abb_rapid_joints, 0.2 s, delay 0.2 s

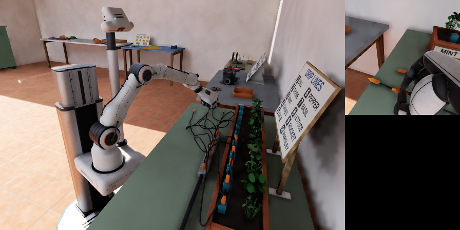R joints -87 35 75 -52 44 90, 165 810 838, -17 43 -89, 94 35 0, 0, tips 25 53 154, 26 80 156, 9 62 93, -14 59 82, -31 58 74. Torso joints 306. Base. Camera 882 -432 1420, -60 68 -43, 74 67 3
MoveAbsJ [-87.3,34.6,75.3,-52.1,44.3,89.9], vmax, fine, tool0;
g_MoveTo 0.0;
Set_thumb [24.8,53.4,154.2];
Set_index [26.1,80.1,156.1];
Set_middle [9.1,61.9,92.8];
Set_ring [-14.3,58.9,82.1];
Set_little [-30.7,58.4,74.5];
Set_torso [306.0];
Set_base [0.0,0.0,0.0];

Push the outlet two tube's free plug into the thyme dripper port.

MoveAbsJ [-87.2,34.5,75.1,-51.9,44.5,89.5], vmax, fine, tool0;
g_MoveTo 0.2;
Set_thumb [24.8,57.4,152.1];
Set_index [26.9,76.2,154.0];
Set_middle [9.0,62.8,90.0];
Set_ring [-14.3,60.9,80.0];
Set_little [-30.5,59.0,72.5];
Set_base [-0.1,0.2,0.0];
